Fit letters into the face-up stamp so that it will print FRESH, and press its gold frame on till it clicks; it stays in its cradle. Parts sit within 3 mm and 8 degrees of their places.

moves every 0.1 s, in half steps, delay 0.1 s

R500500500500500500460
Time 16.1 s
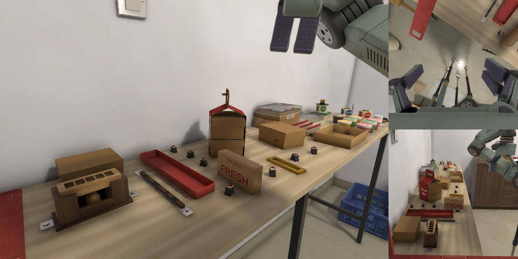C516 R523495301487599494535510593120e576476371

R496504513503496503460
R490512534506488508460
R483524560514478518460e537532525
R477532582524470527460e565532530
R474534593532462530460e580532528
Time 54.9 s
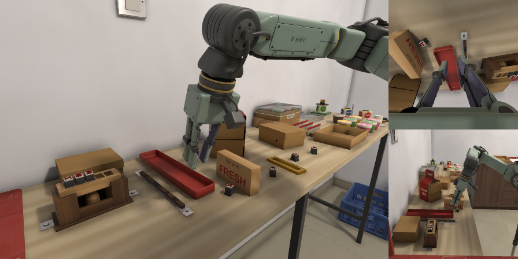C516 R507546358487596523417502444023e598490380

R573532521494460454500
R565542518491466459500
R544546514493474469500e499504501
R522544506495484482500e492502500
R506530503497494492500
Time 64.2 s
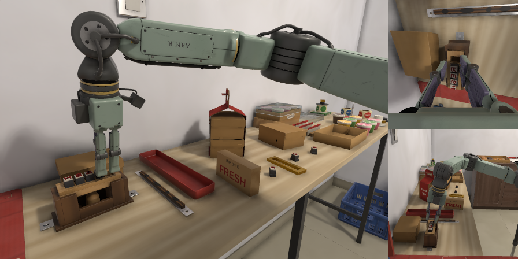C516 R453546355486598516562521425029e549495367

R574452532516466509500
R598462541523456513500
R610474546530450514500
R612486546537446510500
R608492545541444505500
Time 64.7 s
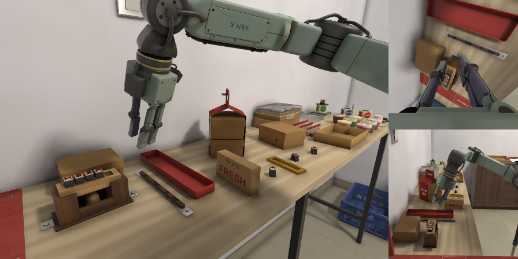C516 R475534364469591527580540455029e578489377

R607494543547444499500
R604494544549448494500
R600496542549452485500
R594500540547454478500
R591500540545454471500
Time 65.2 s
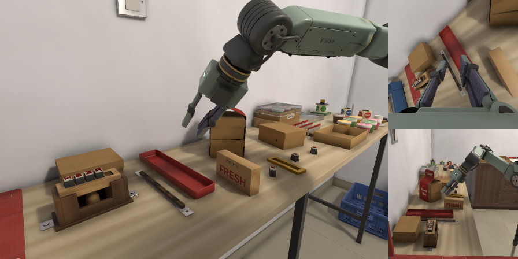C516 R507532377453576546588540525029e625490375

R588500540542458463500
R588502540539460454500
R582502537532462450500e562500468
R581504539526462445500e546510477
R578508536519464441500e533492476
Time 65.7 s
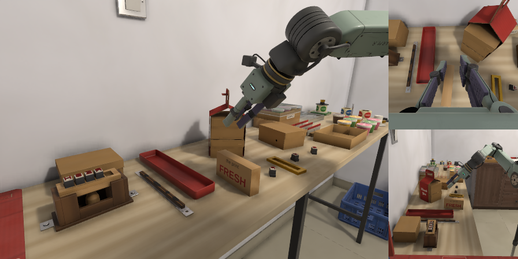C516 R531532387462574555575490565029e645489365

R575510536513466439500e518490484
R572512536504466436500e504498496
R570514537497468435500e493492502
R570516537493468434500e484500512
R565518533489470435500e475496515
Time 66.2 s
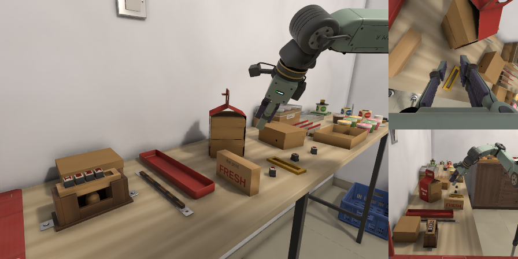C516 R550535396488585552537455581029e647488362

R564522534482472437500e471482511
R565524535476474437500e464474510
R567530537472474439500e460480515
R565536535469476442500e458490519
R559546533468478446500
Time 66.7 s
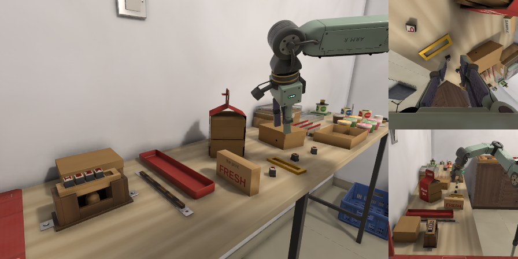C516 R570542407532588534484469594029e638484367

R548554528470482453500e454500523
R532554518476486467500e460504520
R516548509485490481500
R506534503493494490500
R500516500
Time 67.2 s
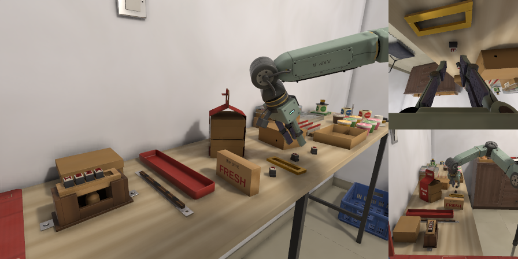C516 R580555412555581521466499594029e630486371

hold
hold
hold
R500516503500502500500
R502530504501504501500
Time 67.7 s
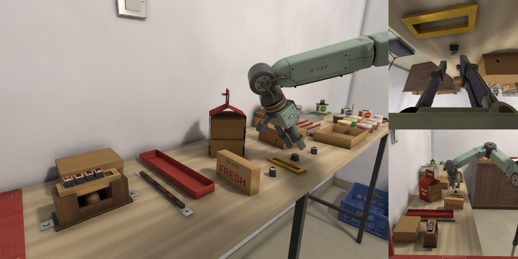C516 R580558412556580520465500594029e629487373

R500532503
R499524501
R500512500
R500504500
hold
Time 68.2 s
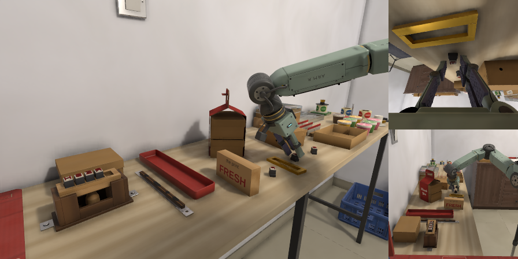C516 R580564412556580520467500594029e629490374

R500500500500500500471
hold
hold
hold
hold
hold
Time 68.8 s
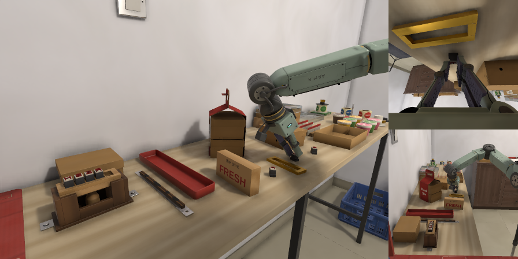C516 R580564412556580520467500594015e629490374

hold
hold
hold
hold
R499476499501502501500
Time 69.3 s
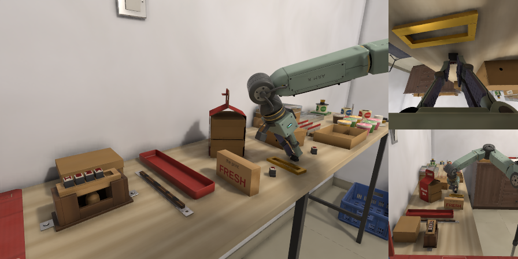C516 R580564412556580520467500594015e629490374

R496448496505504507500
R485424484514510523500
R475414469524518541500
R466418458529524551500e567476453
R454428450531526555500e563490458
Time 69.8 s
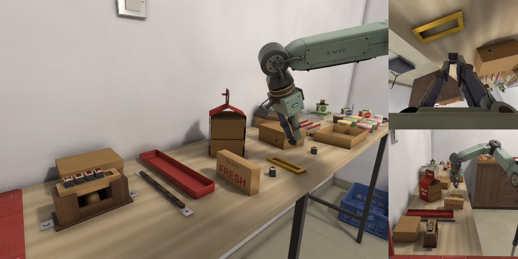C516 R576546408540588528478480596015e636483367

R449442446528528558500
R447452443525530561500
R445458444521532563500
R442462444517532562500
R441468446511532562500
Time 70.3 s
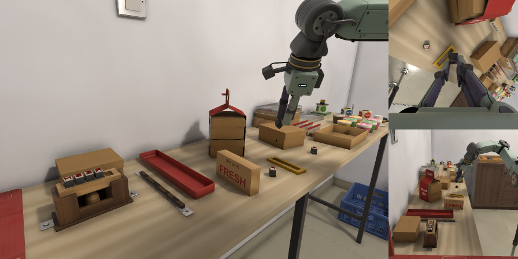C516 R560531391496588547528456585015e652483356

R437470445507536563500
R434472448498536561500
R428476448493536561500
R424482450486536557500
R420486451480538555500
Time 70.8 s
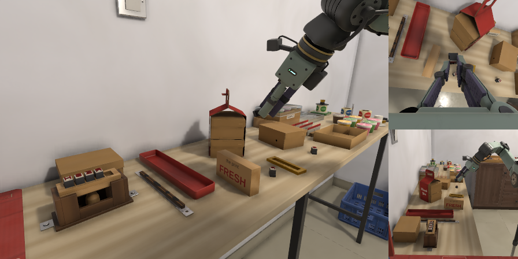C516 R541523377465577553574488567015e651486359

R414490454471540552500
R412494457462538547500e430502547
R411498461458538540500e409528563
R406502463452540535500e398530561
R405508467447540528500e400516544
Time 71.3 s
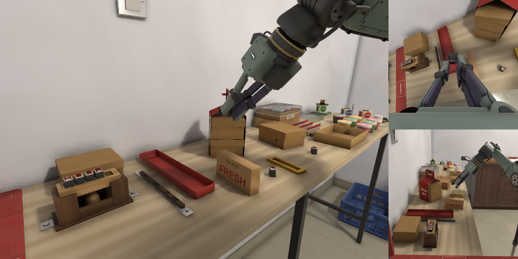C516 R516522365452577542587539529015e629488373

R405508473444540522500
R408510479443538515500
R409514481441536511500
R407518486439534507500
R405520489438534503500
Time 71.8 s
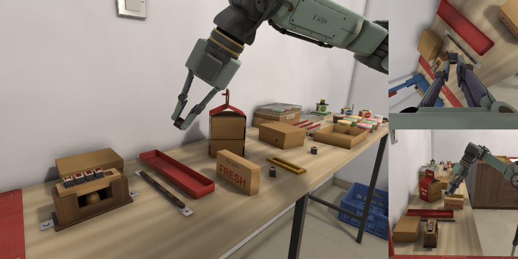C516 R492525360451586517582552476015e608491379

R406524493438532497500e415534509
R404526496436530496500e414540505
R402530497439528496500
R402536497439526493500
R419546496450522492500
